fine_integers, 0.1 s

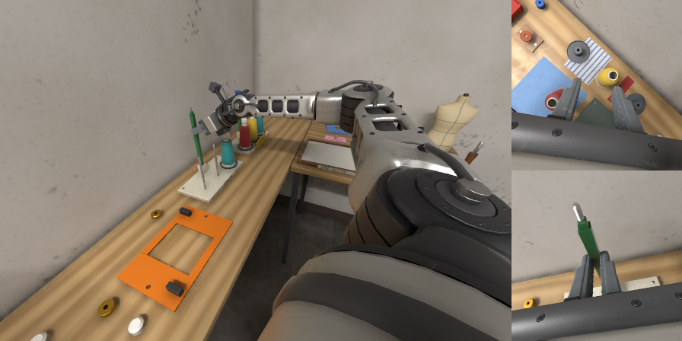R 619 -427 969, 84 22 -50, 26 -97 0, 11. L 366 356 1003, 33 33 -88, 71 -71 0, 42. Base. Head -52 36. Camera 94 -69 1243, 50 -64 -59, -79 -62 0
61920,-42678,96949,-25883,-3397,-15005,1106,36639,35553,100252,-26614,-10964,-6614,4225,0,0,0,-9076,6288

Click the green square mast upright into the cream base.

61882,-42623,96426,-25870,-3393,-15017,9,36629,35559,100256,-26615,-10964,-6616,4225,0,-2,-3,-9072,6289
